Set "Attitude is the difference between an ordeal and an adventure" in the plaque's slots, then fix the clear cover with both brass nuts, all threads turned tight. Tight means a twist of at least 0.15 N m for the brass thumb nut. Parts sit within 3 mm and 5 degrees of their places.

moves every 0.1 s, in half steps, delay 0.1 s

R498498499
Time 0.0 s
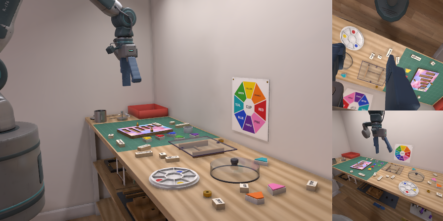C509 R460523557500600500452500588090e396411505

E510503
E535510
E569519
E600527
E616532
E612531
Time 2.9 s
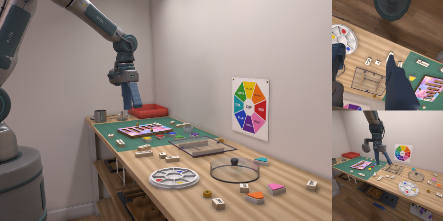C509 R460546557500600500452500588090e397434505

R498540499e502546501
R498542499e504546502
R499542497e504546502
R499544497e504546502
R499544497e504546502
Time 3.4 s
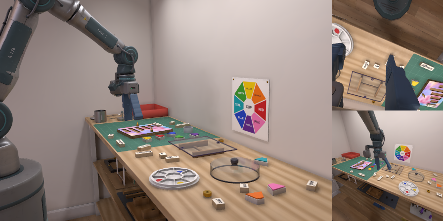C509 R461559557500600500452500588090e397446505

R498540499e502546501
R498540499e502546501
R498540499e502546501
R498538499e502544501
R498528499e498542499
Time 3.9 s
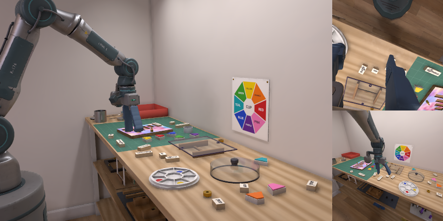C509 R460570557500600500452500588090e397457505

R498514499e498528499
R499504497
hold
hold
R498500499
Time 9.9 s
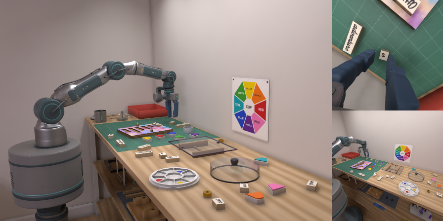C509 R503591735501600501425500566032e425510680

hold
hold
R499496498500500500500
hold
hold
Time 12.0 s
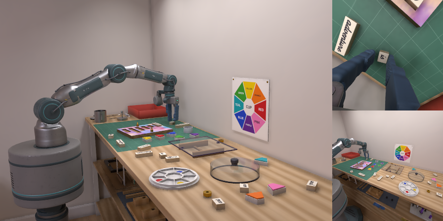C509 R503595736500600500424500566032e427514682

R497520497
R499506498
hold
hold
R497496497501500502483
hold
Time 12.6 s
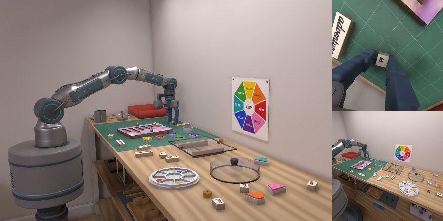C509 R503601736500600500424500566032e427516682

hold
hold
hold
hold
R499486498
R499472498502502499500
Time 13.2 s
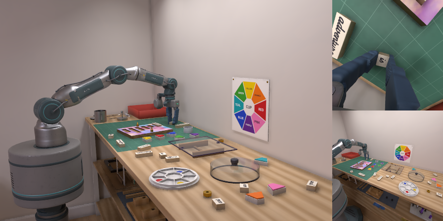C509 R503600736500600500424499566025e428516682

R493450498502518496500
R484438500503538495500
R467438506506558494500
R452452509508572497500
R440470509508580499500
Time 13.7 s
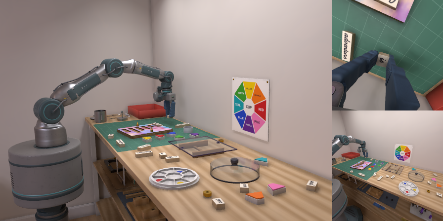C509 R499588737504600503448499585025e423506680

R436484507506582501500
R434498509505582504500
R435510508503582505500
R444522508502576506500
R452532505501570508500
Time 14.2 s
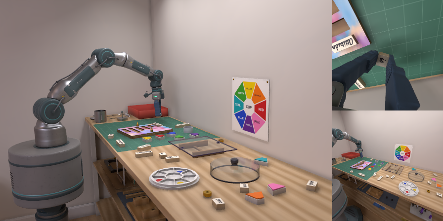C509 R483587740505600504518495598025e412492679

R469542501500554508500
R483544500498538505500
R495536498497520504500
R497522499
R499508498
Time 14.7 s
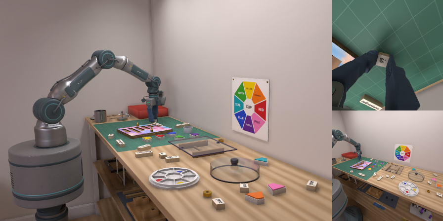C509 R478598741501600501552499585025e412494682

hold
hold
R500498496
R500500496
R499502498
R499504498
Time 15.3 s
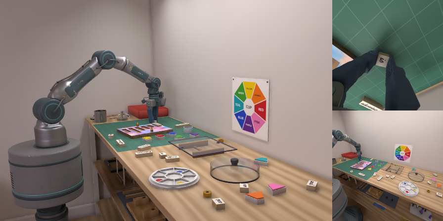C509 R478599741501600501552498586025e412495682

R499506498
R498504497
R499504498
R499504498
R499498498
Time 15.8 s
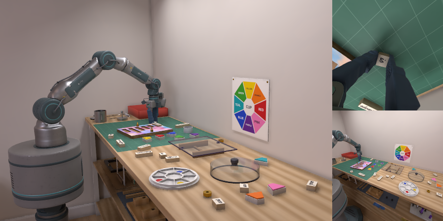C509 R478600741501600501552499586025e413495682

hold
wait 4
R499498498502500499510
R499498498502500499505
hold
hold
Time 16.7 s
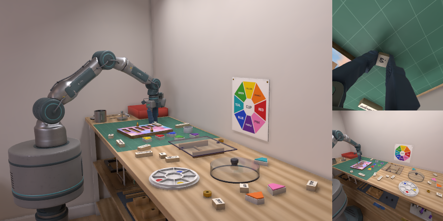C509 R478600741501600502552498586028e413495682

hold
hold
R499486498
R499472498
R499450498507500496500
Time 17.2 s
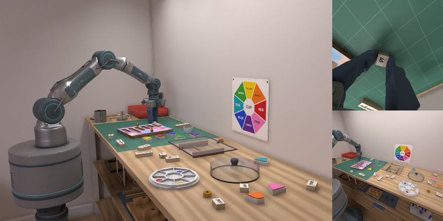C509 R478599741501600502552498586030e412495682

R498438497512500493503
R498440492522500487500
R495458491528500484500
R495478491527500482500
R496494493523500484500
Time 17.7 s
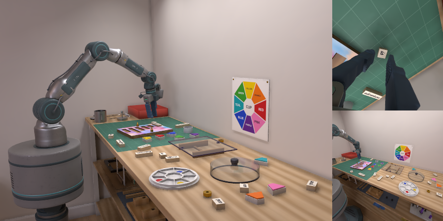C509 R477587740511598518551479584033e406483674

R497504495521500488500
R499508494516500491500
R498506497510500494500
R499506498507500496500
hold
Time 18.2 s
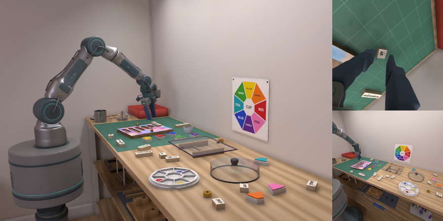C509 R477589739519593531548464580033e402477668

hold
hold
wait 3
R502504503
R504514507
R505528509
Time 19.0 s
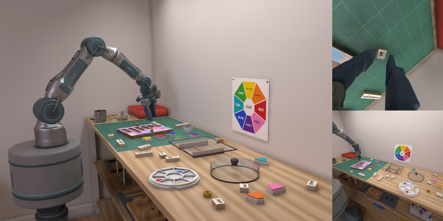C509 R477590739520593532548462579033e402477668

R503534505
R498530501
R496518497
R498508497500500500500
hold
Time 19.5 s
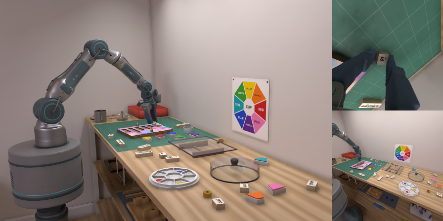C509 R478597741520593532548462579033e405481671

R499498498
hold
R499496498500500500483
hold
hold
hold
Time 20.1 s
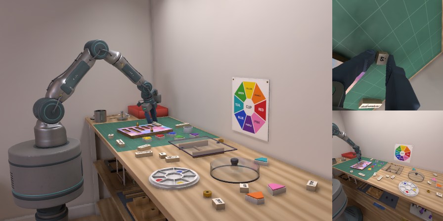C509 R478597740520593532548462579026e405481671

hold
hold
hold
R499496498500500500490
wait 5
R499486498
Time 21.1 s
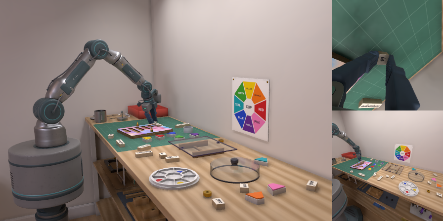C509 R478597740520593532548463579024e405481671

R498472497500502500500
R497450486500510500500
R493436467498518501500
R491438433498530501500
R487456402497538502500
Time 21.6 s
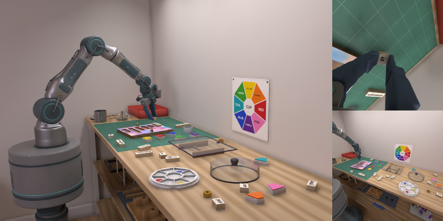C509 R477589738521593530553463576024e401477668

R484480390495538504500
R486496397495536504500
R489512416496532504500
R490520434497528503500
R493520461497520503500
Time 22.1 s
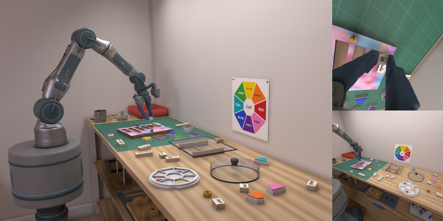C509 R474585712527594520577467555024e394467657

R495516479499512502500
hold
R498502496500502500500
R498498499
hold
hold
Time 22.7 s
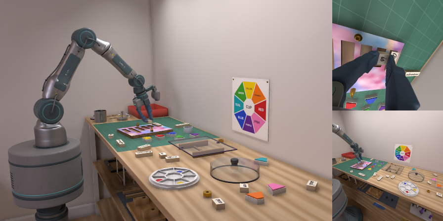C509 R473588708528595517581468549024e394467656

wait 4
R497506501
R499516502
R499520502
R500516500
R498510499
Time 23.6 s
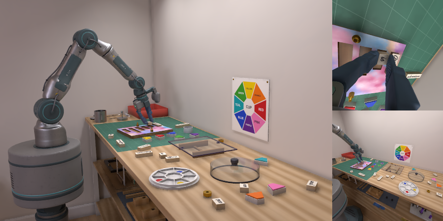C509 R473592709528595517581468549024e395468657

R500506500
R501502503
R498502503501500498500
R497502501502500497500
R497502498503500495500
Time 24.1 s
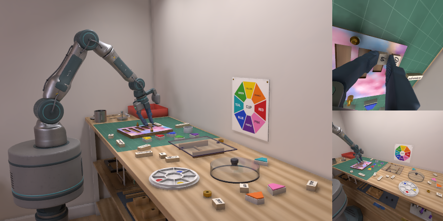C509 R473593709528595517581467549024e396469658

hold
hold
hold
R498498499501500498510
R498498499501500498504
hold
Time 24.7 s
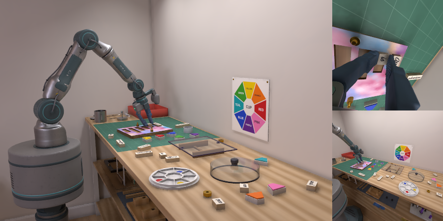C509 R473594709530594519580465548024e396469658

hold
hold
hold
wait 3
R498488499
R498478499500502500500
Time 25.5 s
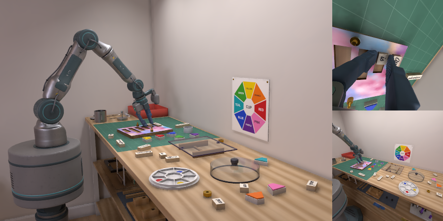C509 R473594709530593519580464548028e396469658

R495464492502506501500
R490458486502510501504
R484462476502514501500
R478476471500516500500
R482488476500512500500
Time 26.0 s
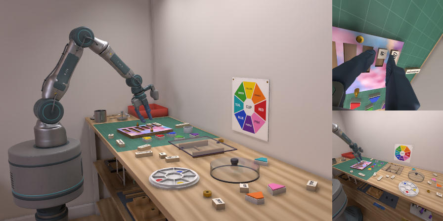C509 R471586707531593518583464543032e391465654

R488492485500508500500
R495496493
hold
hold
hold
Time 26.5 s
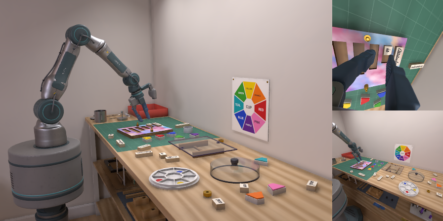C509 R469585703532593516586464537032e388464652

B496499500
B485498500
R497496496 B470496500
B456494499
B446492499
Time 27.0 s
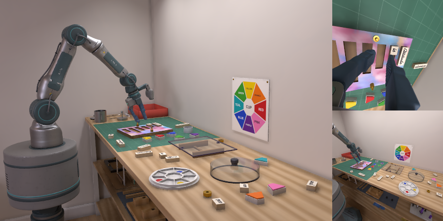C509 R463585699532594515586465537032e383463649

B442492499
B443492499
B450493499
B462494500
B478497500
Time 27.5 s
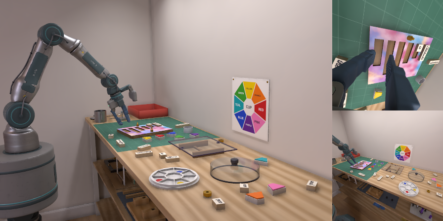C509 R440585681532593516586464537032e361464632

hold
hold
hold
hold
hold
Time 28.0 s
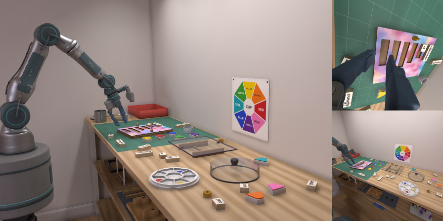C509 R438585679532594515586465537032e357464629

hold
hold
R492496489500504500500
R481494475500508500500
R465492453500518500500
R451496432500526500500
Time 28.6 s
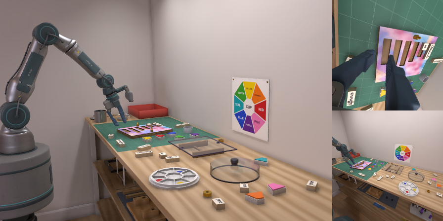C509 R436585677532594515587465534032e355463627

R443504421500532500500
R444512422499532497500
R458518441499526498500
R475520464498520498500
R489516484498512500500
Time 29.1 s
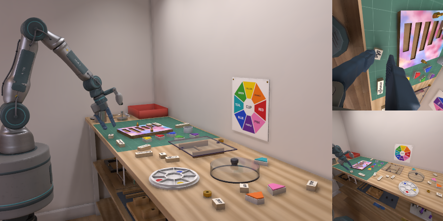C509 R425586661536593507592463514032e345458620

R495510495498506500500
R496502498
hold
hold
hold
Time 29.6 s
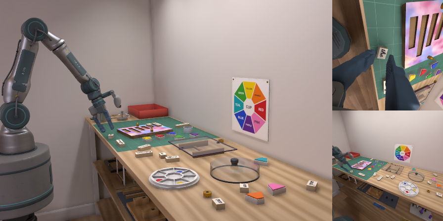C509 R422589658537593504593463507032e346458621

hold
R498498500500502500500
hold
R498498500500500500500
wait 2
R506506499
R512514499
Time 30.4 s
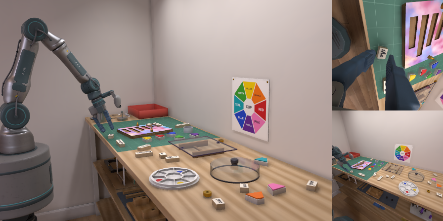C509 R422589658537593503593463507032e346458621

R512526499
R506534499
R500530498
R498520500
hold
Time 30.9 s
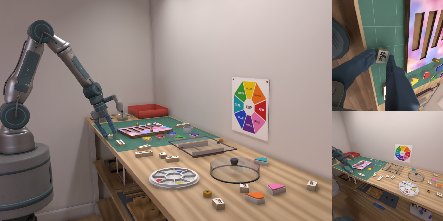C509 R425596658537593503593463507032e352461625

R498502500
hold
R498498500500500500484
hold
hold
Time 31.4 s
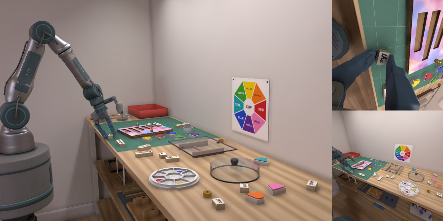C509 R425598658537593503593463507032e353461625

R498498498
hold
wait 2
R498498500500500500490
hold
hold
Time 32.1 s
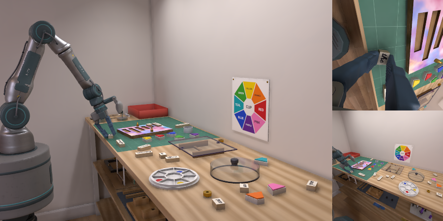C509 R424597658537593503593463507024e353461625

hold
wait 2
R498492498
R500482498
R500466498500498500500
R504454500500496500500
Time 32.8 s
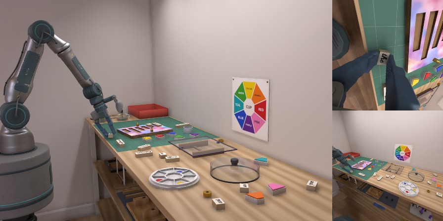C509 R425596658537593503593463507023e352461625

R516452504500492502500
R531456506500488502500
R543466508502486502500
R543474507502486500500
R534484504500490500500
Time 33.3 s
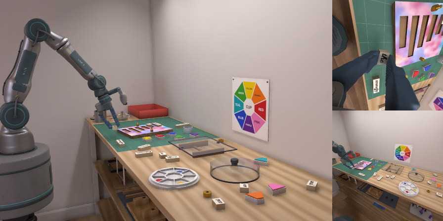C509 R432585659535594507592465515023e349459621

R522490503500494498500
R512494503
hold
hold
hold
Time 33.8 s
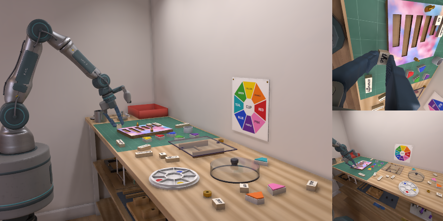C509 R436584660535593509592464518023e351460621

hold
hold
R498498500
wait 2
R498498500 B502503500
B508513500
B517527500
B525539500
B530546501
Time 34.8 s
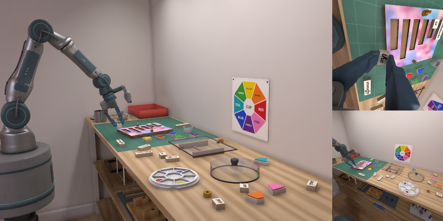C509 R436584666535593509592464518023e352460627

B531548501
B528544501
R497496497500500500500 B522534500
B513520500
hold
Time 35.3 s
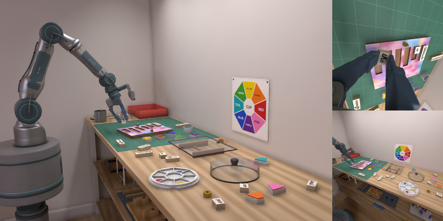C509 R438584693535593508592464519023e354460653

hold
hold
hold
hold
hold
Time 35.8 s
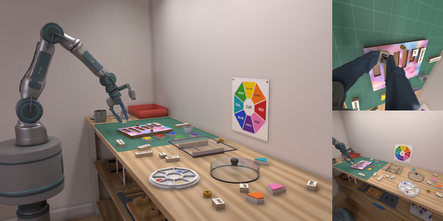C509 R438584695535593509592464519023e354460655

hold
R510494500500498500500
R524492504500494500500
R551490509500490502500
R574488511499484502500
R598490514499480502500
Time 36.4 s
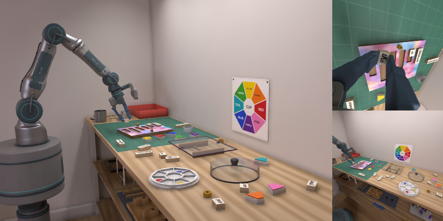C509 R443583696534594509591465522023e357461656

R608494516499478502500
R607504516499478502500
R595510515500478500500
R574516512500480500500
R555518507497484501500
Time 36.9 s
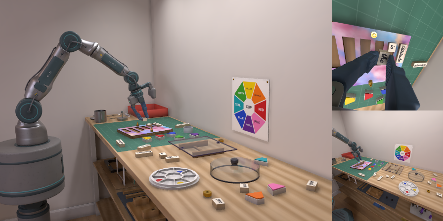C509 R467583699529595514587468538023e376472660

R532520504497488501500
R514516504500490500500
R502508501
hold
hold
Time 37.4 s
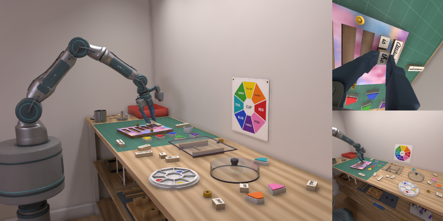C509 R478588701526595517582469549023e384478661

hold
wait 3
R500506500497500501500
R500516500
R499522502
R496516502
